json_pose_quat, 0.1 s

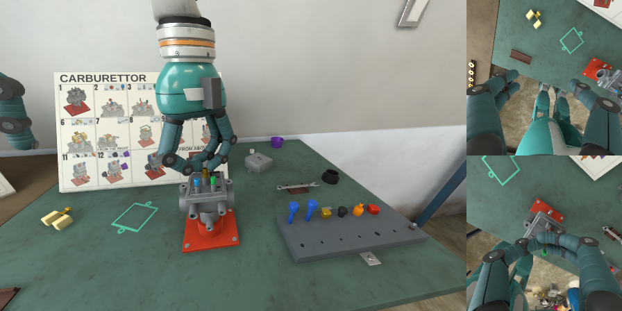R 411 4 143, 0 0 -100, 59 -81 1, 0, tips 0 -9 130, 12 -2 127, -12 9 132. L 369 235 219, 1 0 -100, 34 -94 0, 80, tips 0 49 146, 12 -48 146, -12 -48 146. Base. Head -9 29. Camera 198 -13 281, 87 -13 -48, -15 -99 0
{"right": {"position": [0.411, 0.004, 0.143], "rotation": [0.002, 0.951, 0.310, 0.002], "gripper": 0.000, "thumb": [0.000, -0.009, 0.130], "index": [0.012, -0.002, 0.127], "middle": [-0.012, 0.009, 0.132]}, "left": {"position": [0.369, 0.235, 0.219], "rotation": [0.002, 0.985, 0.174, 0.003], "gripper": 0.080, "thumb": [0.000, 0.049, 0.146], "index": [0.012, -0.048, 0.146], "middle": [-0.012, -0.048, 0.146]}, "base": [0.000, 0.000, 0.000], "head": [-0.150, 0.500]}

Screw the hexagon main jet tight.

{"right": {"position": [0.413, 0.000, 0.142], "rotation": [0.003, 0.998, 0.066, 0.001], "thumb": [0.000, 0.010, 0.116], "index": [0.012, -0.009, 0.121], "middle": [-0.012, -0.010, 0.119]}, "left": {"gripper": 0.081}, "head": [-0.147, 0.499]}
